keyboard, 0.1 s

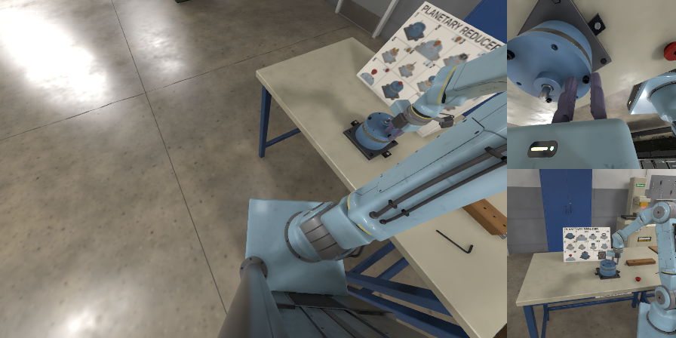R 470 467 350, 0 100 0, 6 0 -100, 21. Camera 1428, 0 90 43, 100 0 0

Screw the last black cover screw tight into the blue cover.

> w1 q1 x21
